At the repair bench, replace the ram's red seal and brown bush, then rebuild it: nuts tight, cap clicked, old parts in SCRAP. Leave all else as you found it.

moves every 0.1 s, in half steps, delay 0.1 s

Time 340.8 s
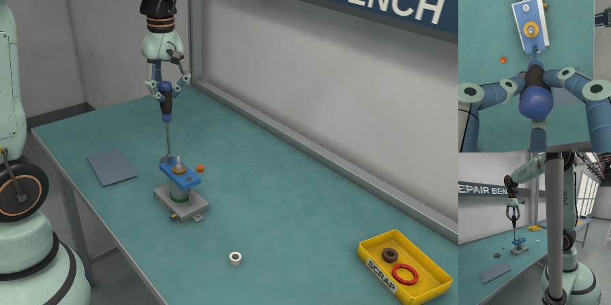C534 R468605467501600500400501507026t500480645i523506646m486514645e412525402

R499498498503518501500t502522488m516466479
R499498498502538499500t502522488
R501498497500540500500t502522488
R500498500500524500500t502522488m515466479
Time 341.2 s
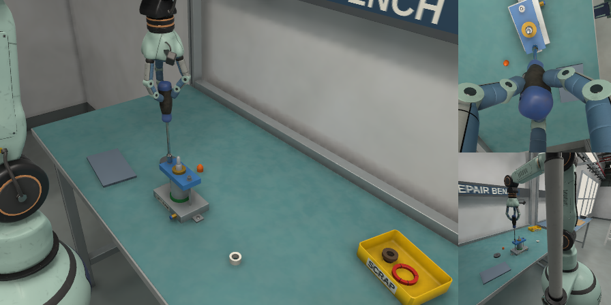C534 R468605467501600500402501518026t500480645i523505646m486514645e412525402

Rt502522488
Rt502522488
R501498497t502522488m515466480
Rt501512495i475499490m511482491
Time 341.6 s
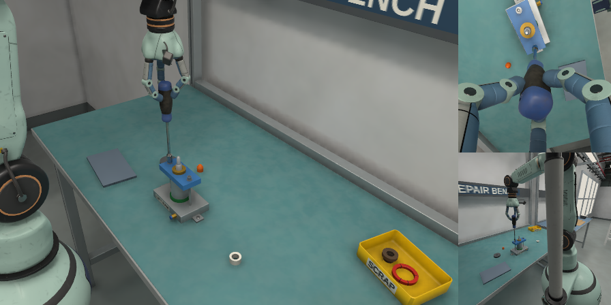C534 R468605467501600500403501526026t500480645i522506646m486514645e412525402

Rt500499500i502499501m502499500
Rt500498500i505501500m501500499
Rt500496500i506503500m499501499
Rt500493500i506507500m493501500
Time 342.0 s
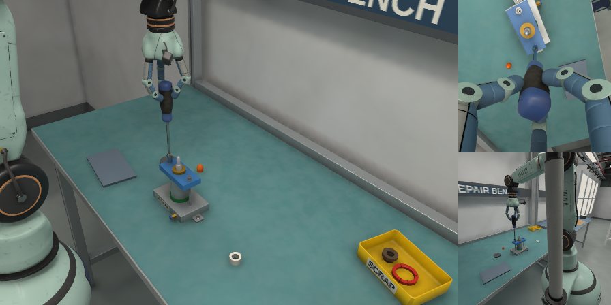C534 R468605467501600500404501528031t500478646i524505646m484517646e412525402

Rt500492500i503508500m491501500
Rt500495501i501506501m492499501
Ri499504501
Rm498498501
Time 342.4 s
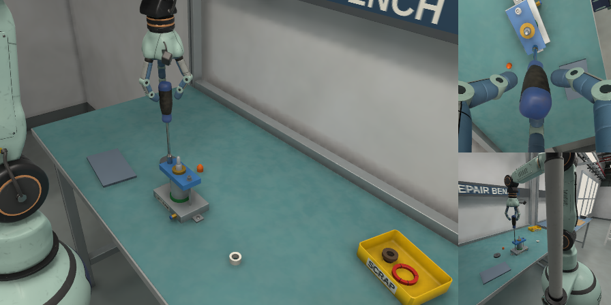C534 R468605467501600500404501528044t500470646i527513646m476517646e412525402

Ri499501500
hold
R501500497501500502500
R501500497503522501500
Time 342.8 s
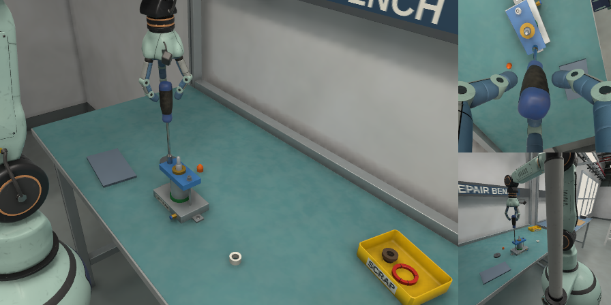C534 R468605467501600500404501528044t500470647i526515647m474515647e412525402

R501500497503558501500
R500500500500584500500
R500500500498594501500
R500500500498596501500
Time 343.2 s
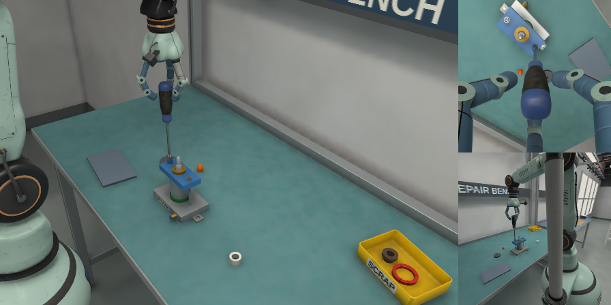C534 R468605466500600501427499568044t500470647i526515647m474515647e412525401

R500500500500596500500
R500500500500594500500
R500500500500594500500
R500500500500594500500
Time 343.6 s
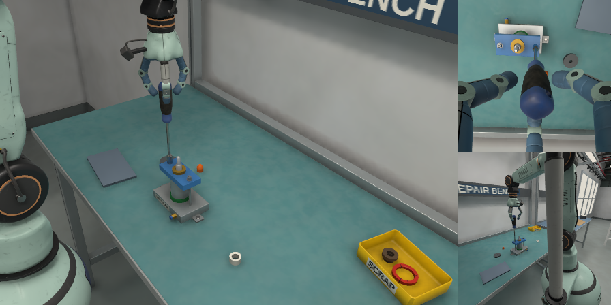C534 R468605466500600501490499599044t500470647i526515647m474515647e412525402

R500500500500594500500
R500500500501572502500
R500500500501534502500
R500500500500510500500
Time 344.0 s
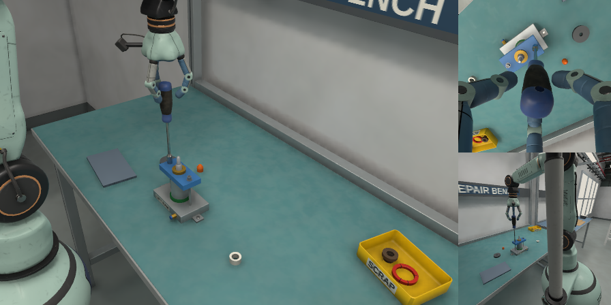C534 R468605466500600501546499589044t500470647i526515647m474515647e412525402

hold
hold
Rt500505500i495498500m505497500
hold
Rt500505500i495498500m505497500
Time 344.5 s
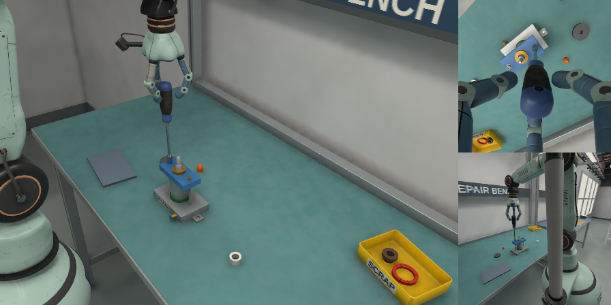C534 R468605466500600501548499588044t500470647i526515647m474515647e412525402

Rt500505500i495497500m505497500
Rt500505500i495497500
Rt500506498i493496497m507496497
Rt500513494i483490491m517490491
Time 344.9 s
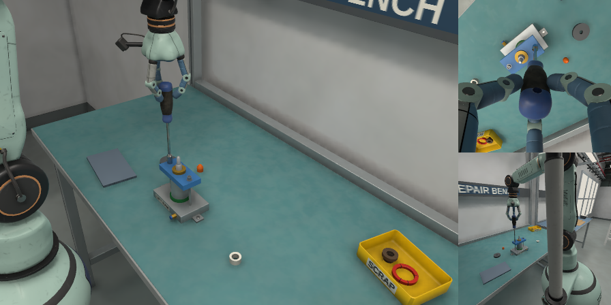C534 R468605466500600501548499588030t500477647i520512647m480511647e412525402

Rt500518491i477486486m523487486
Rt500516492i480488488m521488488
hold
Rt500515493
Rt500516492i479488488m521487487
R500490500
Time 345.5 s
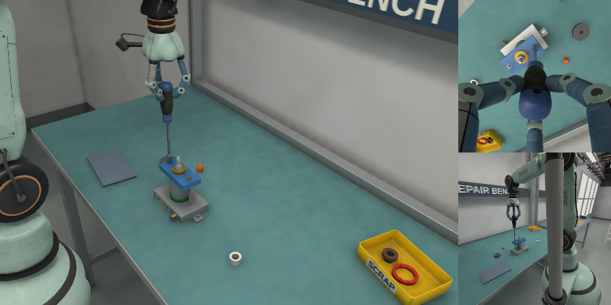C534 R468605466500600501548499588027t500479646i519511646m482511646e412525402

R500476500t500517492i478487487m522487487
R504460496500494500500m523486486
R512446488500484500500
R522446478500458500500t500518491i476486486m524486485
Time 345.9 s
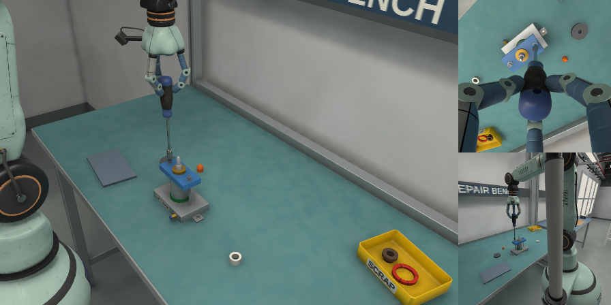C534 R468601466500600501547499588027t500479646i518511646m482511646e411525401

R532460466500424500500
R540474460500402500500i477487486
R540484460499396498500
R539494461499400498500
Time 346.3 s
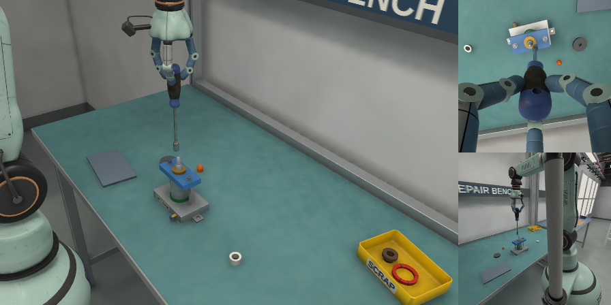C534 R475591459500600502498498600027t500479646i518511646m482511646e410525400

R537506462499414498500
R530522470499440498500
R514536484497470499500
R503540496
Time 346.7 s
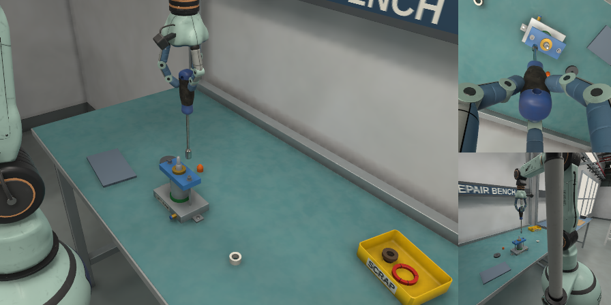C534 R482591452500600502443499582027t500479646i518511646m482511646e411525401

R498536501
R500526500
hold
hold
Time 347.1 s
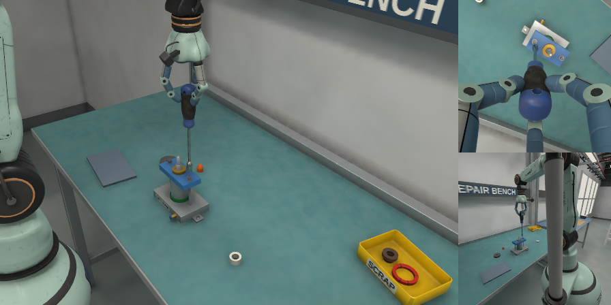C534 R483600451500600500437500578027t500479646i518511646m482511646e412525402

hold
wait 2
Ri476487486m523485486
R500502500
hold
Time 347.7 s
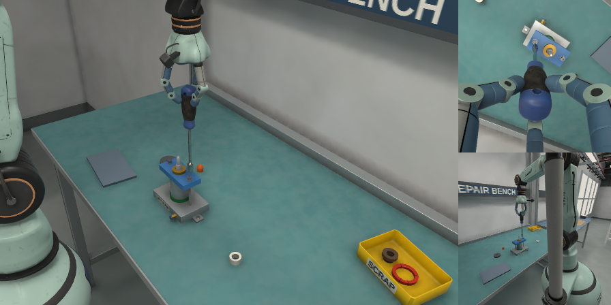C534 R483600451501600500437500578027t500479646i518511646m482511646e412525402

hold
hold
R496506493502500499500
R495514485
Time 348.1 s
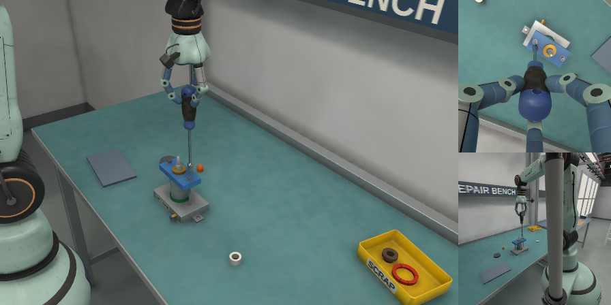C534 R483601451501600501437500578026t500479646i518511646m482510646e412525402

R496516487
R497516495
R500512500
R500514500500502500500
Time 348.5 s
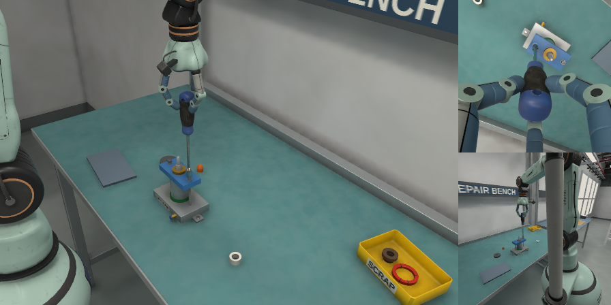C534 R482603449501600501437500578026t500479646i518511646m482510646e411525401

R500514500500514500500t500519490i476486485m525485484
R500514500500526500500
R500514500500532500500t500520490i474485484m526484483
R500514500498530501500t500522489i473484482m528483481
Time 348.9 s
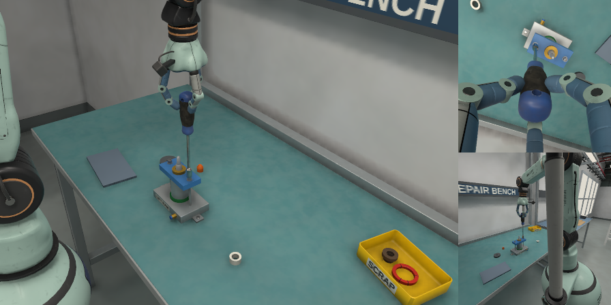C534 R482603449502600502445500583026t500479645i518511645m482511646e410525400

R500514500499520503500t500522488i471484481m528482480
hold
hold
R502512499498514501500
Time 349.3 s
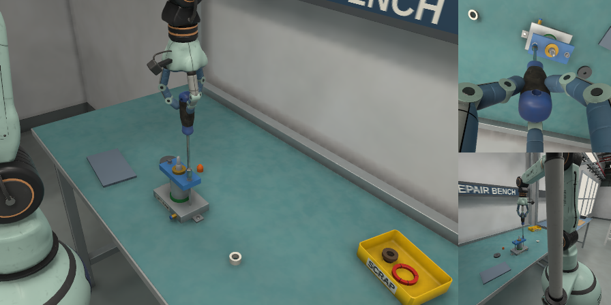C534 R482603449502600502458499591026t500479645i518510645m483511645e410525401

R502512499498528501500
R500512500500532500500
R500512500500532500500
R500512500500534500500
